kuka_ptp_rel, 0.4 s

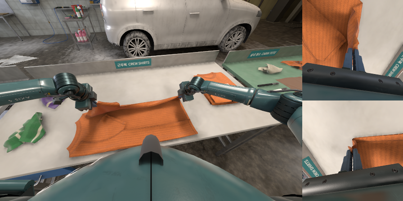R joints 70 40 -91 84 -126 52 -44, 601 -194 892, 49 10 -86, -85 -16 -50, 4. L joints 91 66 -106 118 -118 68 -20, 461 297 973, 37 7 -93, 91 17 37, 5. Torso joints 465. Base. Head 0 48. Camera 108 0 1391, 67 0 -74, 0 -100 0

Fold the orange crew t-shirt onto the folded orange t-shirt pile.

R: PTP_REL {A1 -2.53, A2 3.13, A3 0.00, A4 5.45, A5 -7.84, A6 -2.16, A7 6.12}
R: GRIP(6.4)
L: PTP_REL {A1 -3.39, A2 2.86, A3 -1.57, A4 7.11, A5 -7.93, A6 -0.10, A7 6.37}
L: GRIP(6.8)
